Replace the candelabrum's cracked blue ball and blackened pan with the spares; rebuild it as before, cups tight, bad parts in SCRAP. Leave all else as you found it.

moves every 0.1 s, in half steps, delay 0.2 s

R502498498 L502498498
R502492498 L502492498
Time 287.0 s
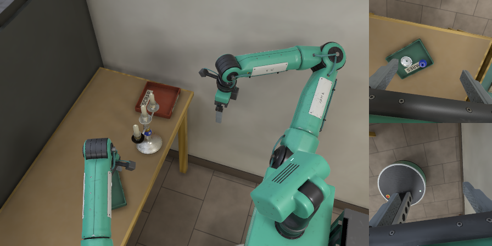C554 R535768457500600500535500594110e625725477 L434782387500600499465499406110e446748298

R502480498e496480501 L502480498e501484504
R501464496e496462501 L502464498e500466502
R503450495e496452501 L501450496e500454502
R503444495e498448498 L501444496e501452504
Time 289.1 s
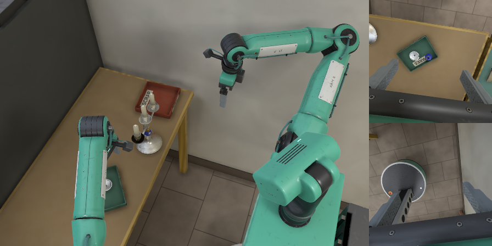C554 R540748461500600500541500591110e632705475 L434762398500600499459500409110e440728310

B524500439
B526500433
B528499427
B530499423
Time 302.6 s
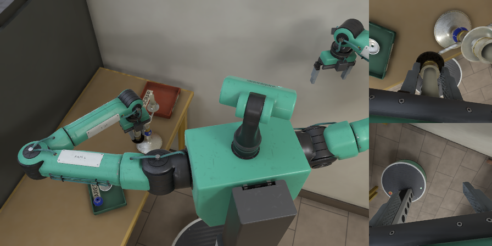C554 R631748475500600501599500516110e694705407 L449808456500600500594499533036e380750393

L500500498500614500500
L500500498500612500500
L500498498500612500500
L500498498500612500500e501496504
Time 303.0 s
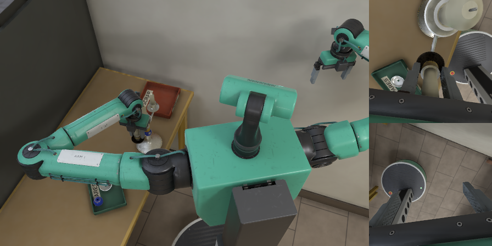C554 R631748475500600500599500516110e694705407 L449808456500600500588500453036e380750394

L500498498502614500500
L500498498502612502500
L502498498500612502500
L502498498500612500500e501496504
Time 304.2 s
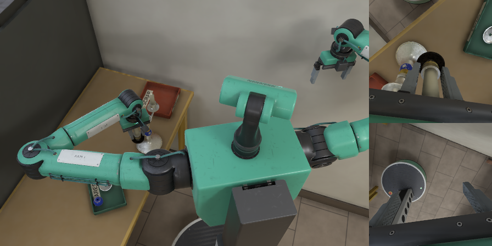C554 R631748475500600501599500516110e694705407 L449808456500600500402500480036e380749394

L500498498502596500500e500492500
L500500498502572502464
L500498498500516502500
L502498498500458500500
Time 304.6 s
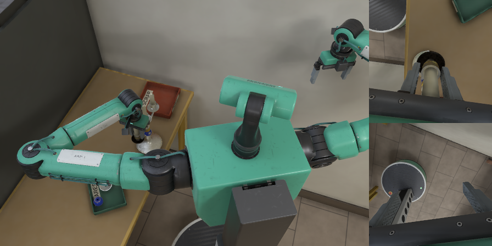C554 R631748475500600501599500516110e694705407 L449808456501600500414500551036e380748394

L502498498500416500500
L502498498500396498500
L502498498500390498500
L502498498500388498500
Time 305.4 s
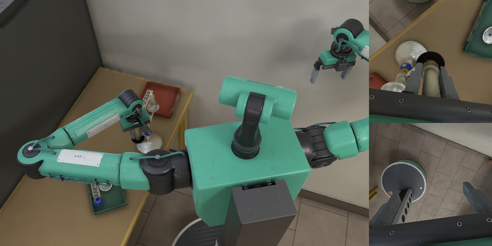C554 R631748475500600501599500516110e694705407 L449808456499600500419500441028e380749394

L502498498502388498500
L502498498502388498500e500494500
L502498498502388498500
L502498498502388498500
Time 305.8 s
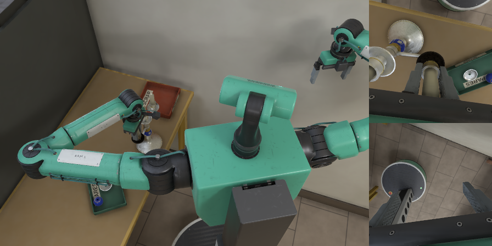C554 R631748475500600500599500516110e694705407 L449808456499600500487500401028e380749394

L502498498502386498500
L502498498502386498500
L500498498502386500500
L500498498500388500500
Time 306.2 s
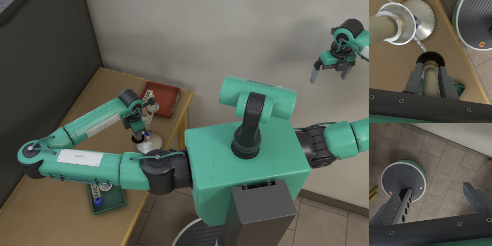C554 R631748475500600501599500516110e694705407 L449808456500600500564500423028e380750394

L500498498500388500500e500498502
L500498498502388500500
L500498498500388500500
L500498498500386500500
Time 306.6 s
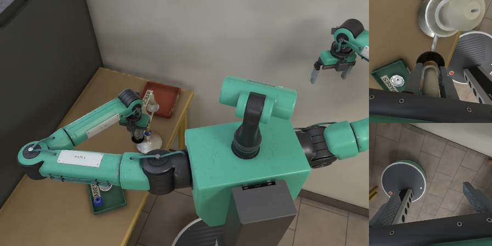C554 R631748475500600500599500516110e694705407 L449808456500600500600500493028e380750394

L502498498500386498500e500498502
L502498498500388498500
L502498498500388498500
L500498498502386498500
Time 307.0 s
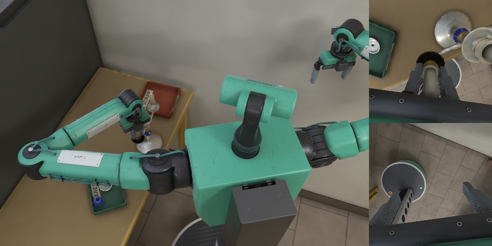C554 R631748475500600501599500516110e694705407 L449808456500600500573500569028e380750394

L500498498502388498500
L500498498500390498500e500498500
L500498498500404500500
L500498498502422500500
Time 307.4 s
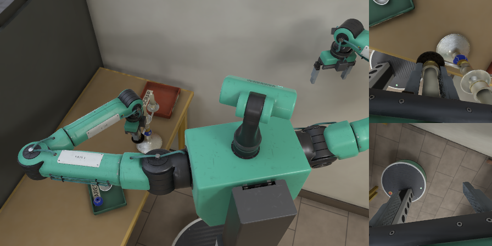C554 R631748475500600501599500516110e694705407 L449808456500600500500500600028e380751394

L500498498502454500500
hold
hold
hold
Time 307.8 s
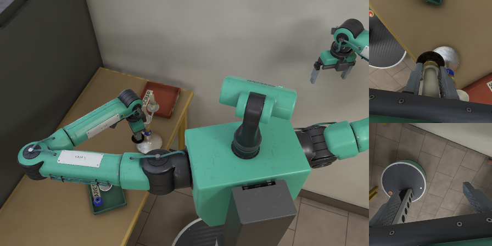C554 R631748475500600501599500516110e694705407 L449808456500600500455500589028e380751394

L500496498500500500500
L500494498
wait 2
L500496498
L500498498502504500510
L500498498502530500508
L502500498500560500500
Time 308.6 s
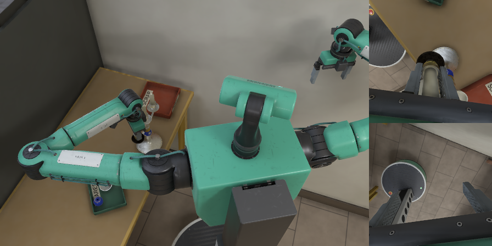C554 R631748475500600501599500516110e694705407 L449808456500600500455500589030e380751394

L502500498500586500500
L500500498500602500500e500494502
L500500498500610502500
L500498498500612502500
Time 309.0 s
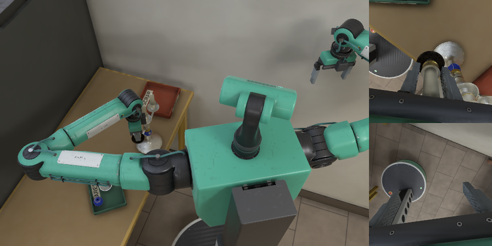C554 R631748475500600500599500516110e694705407 L449808456500600500501500600036e380750393

L501500496500614500500
L500498498500614500500
L500498498502612500500
L500498498502612500500e502496502
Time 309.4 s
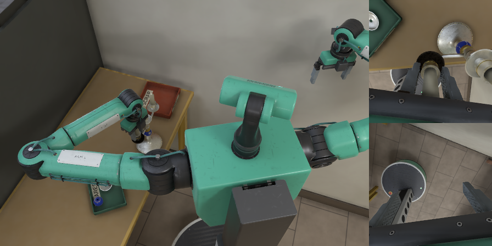C554 R631748475500600501599500516110e694705407 L449808456500600500574500568036e380750394

L500498498500612502500
L500498498500612502500
L500500498500614500500
L500500498500614500500e500496502
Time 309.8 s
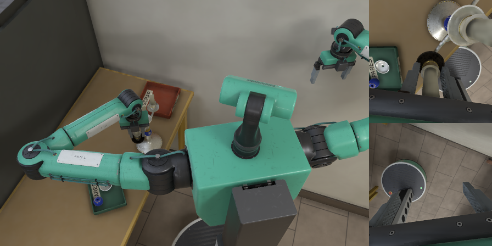C554 R631748475500600501599500516110e694705407 L449808456500600500600500493036e380750394

L500498498502612500500
L500498498502612500500
L500498498500612500500
L500498498500614502500
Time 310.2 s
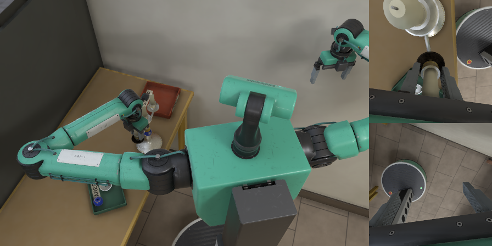C554 R631748475500600501599500516110e694705407 L449808456500600500563500422036e380750393

L500500498500614502500e501492506
L502500498500614500500
L502498498500612500500
L500498498500612500500
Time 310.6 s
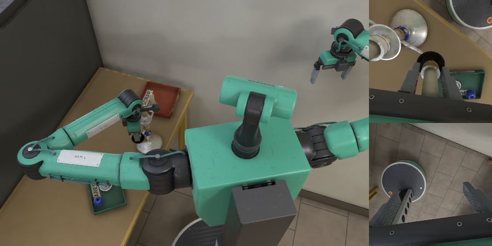C554 R631748475500600501599500516110e694705407 L449808456500600500485500401036e380749394

L500498498500612502500
L500498498500612502500
L500500498500612500500
L500500498500612500500e500494502
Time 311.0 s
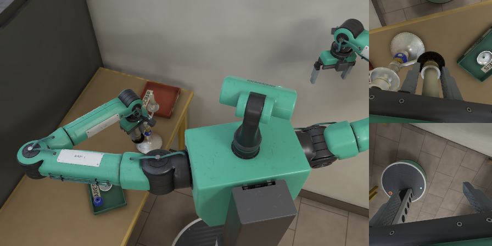C554 R631748475500600501599500516110e694705407 L449808456500600500418500443036e380749394

L500498498500612500500
L500498498500610500500
L500498498500596500500
L500498498502572502464
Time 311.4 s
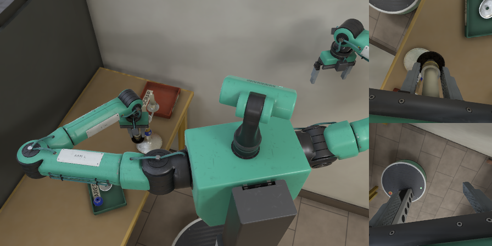C554 R631748475500600501599500516110e694705407 L449808456500600500402500520036e380749394

L500498498502516502500
L500498498500458500500
L500498498500416500500e501496504
L500498498500396500500
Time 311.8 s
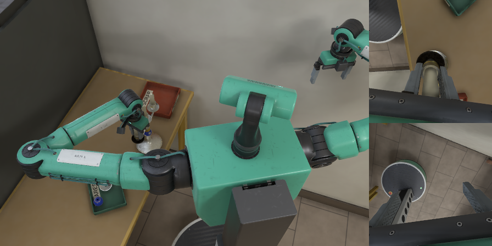C554 R631748475500600501599500516110e694705407 L449808456500600500414500550028e380749394

L502498498500390498500
L502500498500388498500
L502500498500388498500
L502498498500386498500
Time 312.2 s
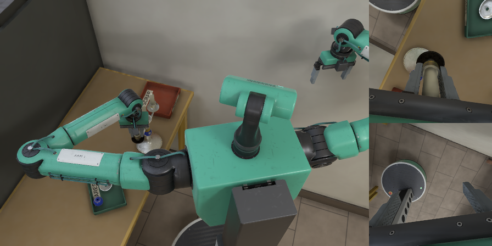C554 R631748475500600501599500516110e694705407 L449808456500600500402500479028e380749394

L502498498500386498500e498496498
L502498498500388498500
L502498498502388498500
L502498498502388498500
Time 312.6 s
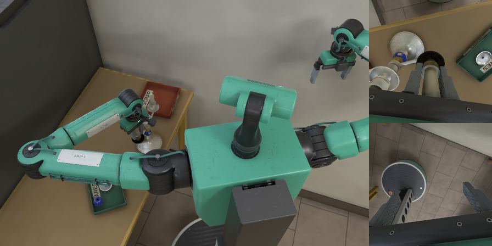C554 R631748475500600501599500516110e694705407 L449808456500600500449500414028e380749394

L502498498502388498500
L502498498502386498500e500496498
L502498498502388498500
L502498498502388500500
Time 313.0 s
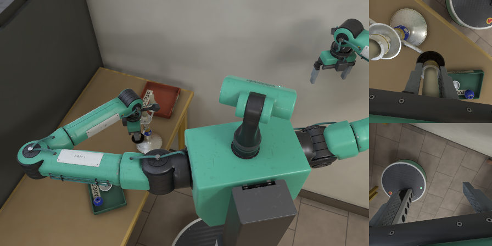C554 R631748475500600501599500516110e694705407 L449808456500600500528500404028e380749394

L502498498500388500500
L502498498500386500500
L502498498500386500500
L500500498500388498500e500500498
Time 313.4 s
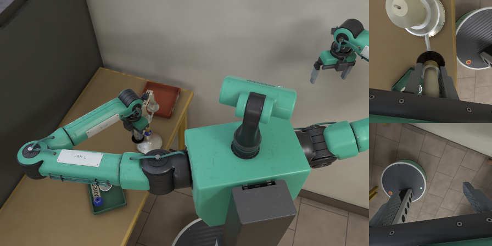C554 R631748475500600501599500516110e694705407 L449808456500600500589500454028e380750394

L500500498500388498500
L500498498500388500500
L500498498500386500500
L500500498500386498500e500494502
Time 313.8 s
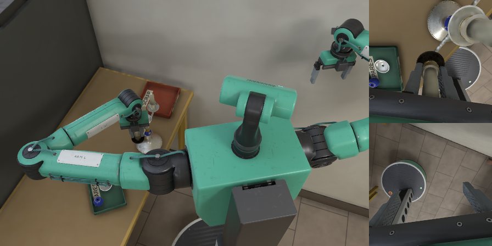C554 R631748475500600501599500516110e694705407 L449808456500600500594500534028e380750394

L500500498502386498500
L500498498500388500500
L500498498500388498500
L500500498502390498500
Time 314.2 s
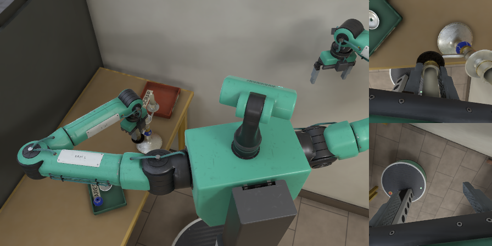C554 R631748475500600501599500516110e694705407 L449808456500600500539500592028e380750394

L500498498502402500500
L500498498500422500500
L500500498500456500500
L500500498502484500500
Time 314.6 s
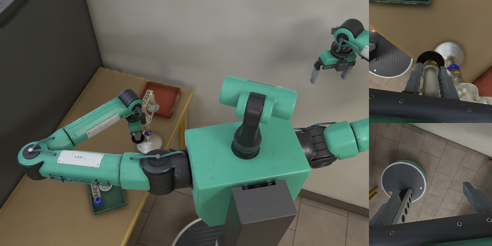C554 R631748475500600500599500516110e694705407 L449808456500600500467500594028e380751394

hold
L500498498500500500500
hold
hold
L500496498
